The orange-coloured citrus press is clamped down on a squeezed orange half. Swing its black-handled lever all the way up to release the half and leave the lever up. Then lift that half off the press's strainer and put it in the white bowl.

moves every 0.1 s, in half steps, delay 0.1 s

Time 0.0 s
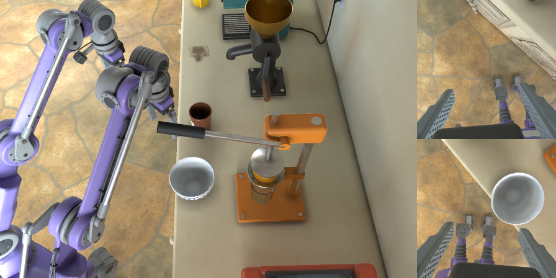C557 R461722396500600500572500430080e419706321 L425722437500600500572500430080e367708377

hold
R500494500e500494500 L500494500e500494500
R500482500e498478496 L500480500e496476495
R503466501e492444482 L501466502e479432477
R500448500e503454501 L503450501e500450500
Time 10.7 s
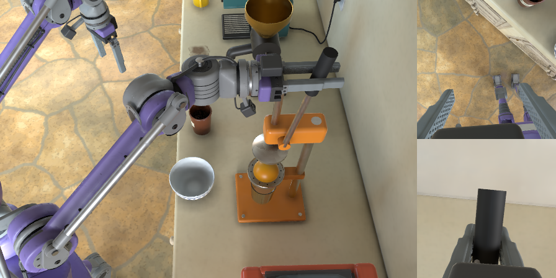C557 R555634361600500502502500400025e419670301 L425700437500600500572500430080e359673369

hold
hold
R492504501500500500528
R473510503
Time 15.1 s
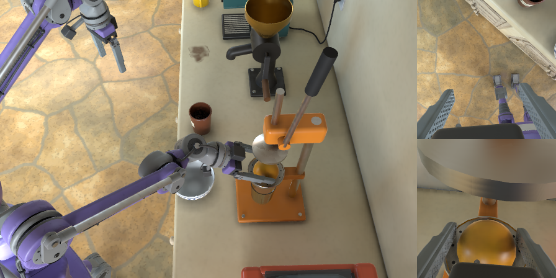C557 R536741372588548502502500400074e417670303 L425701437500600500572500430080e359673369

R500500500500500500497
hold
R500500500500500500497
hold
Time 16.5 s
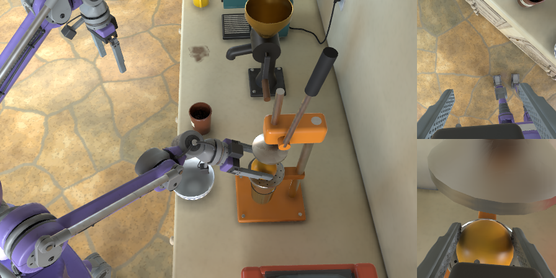C557 R533737372587550502502500400062e415669301 L425701437500600500572500430080e359673369

R420494499501500517500
R406504501501500522500
R401518505499500527500
R402532511498500529500
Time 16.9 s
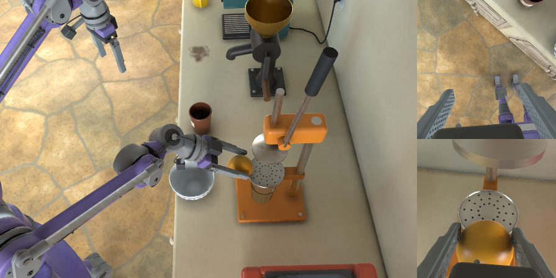C557 R515737372579561502502500400062e407667293 L425701437500600500572500430080e359673369

R408544520499500531500
R414552523500500533500
R417556524499500536500
R417556524499500536500
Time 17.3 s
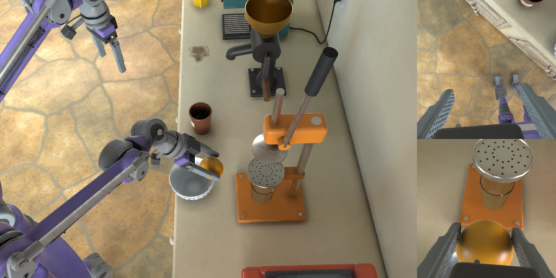C557 R496746377563577501502500400062e405666291 L425701437500600500572500430080e359673369

R418552524500500535500
R425548523500500533500
R440538518498500525500
R457528513499500518500
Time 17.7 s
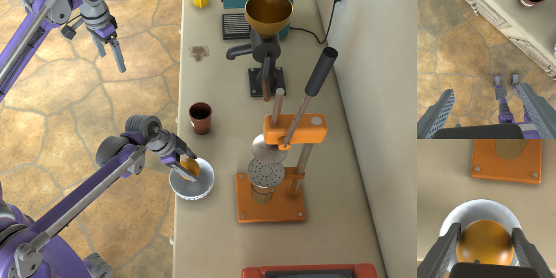C557 R479757381543590501502500400062e407667294 L425701437500600500572500430080e359673369

R478514505
hold
R500500500501500502500
hold
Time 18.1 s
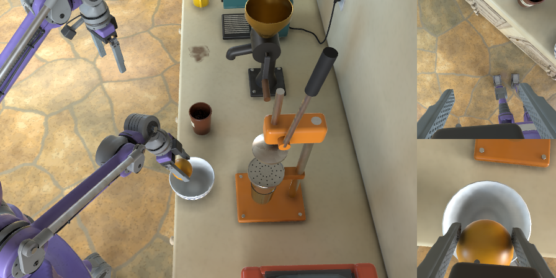C557 R475760383538592501502500400062e407667295 L425701437500600500572500430080e359673369

hold
R504522500
R509546500
R512562501
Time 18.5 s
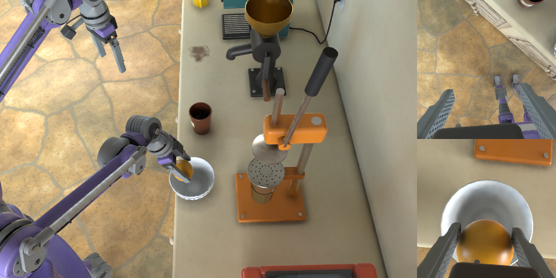C557 R475763383538593501502500400062e408667296 L425701437500600500572500430080e359673369

R513568501
R512562501
R509550500
R506538499
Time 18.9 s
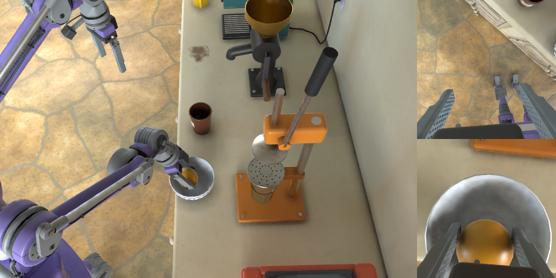C557 R478777383538593501502500400062e412669303 L425701437500600500572500430080e359673369

R506528499
R504516500
hold
hold
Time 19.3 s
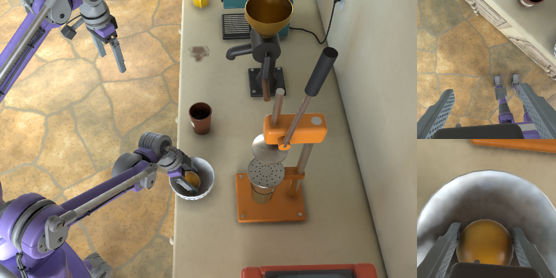C557 R479782383538593501502500400062e414671307 L425701437500600500572500430080e359673369

hold
R499500498500500500507
hold
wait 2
R496490502
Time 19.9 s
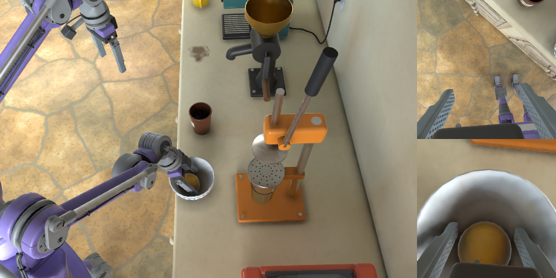C557 R479782383538593501502500400069e414671307 L425701437500600500572500430080e359673369

R492474501
R488454499
R484436498
R480426500500500500503
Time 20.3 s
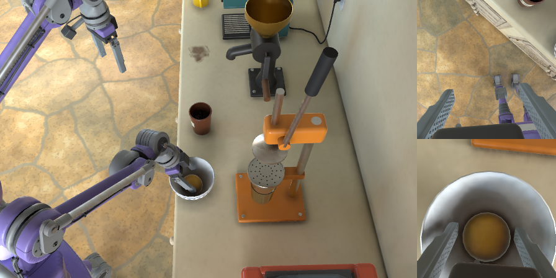C557 R478776383537593501502500400069e412669304 L425701437500600500572500430080e359673369

R480424500
R480424500500500500508
R480424500
R482432499500500500503
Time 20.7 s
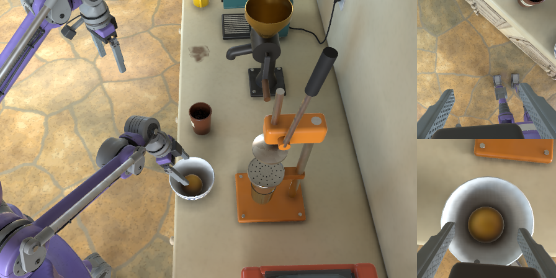C557 R473760383537593501502500400077e407667295 L425701437500600500572500430080e359673369

R486446498
R491466500
hold
R500498500
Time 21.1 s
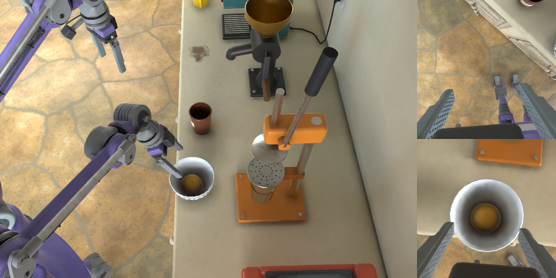C557 R470748382537593501502500400080e405666290 L425701437500600500572500430080e359673369

hold
hold
hold
hold
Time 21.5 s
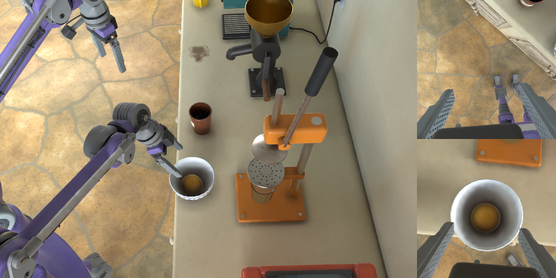C557 R470748382537593501502500400080e405666290 L425701437500600500572500430080e359673369

hold
hold
hold
hold
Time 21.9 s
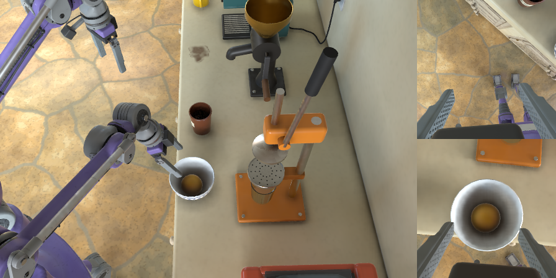C557 R470748382537593501502500400080e405666290 L425701437500600500572500430080e359673369

done
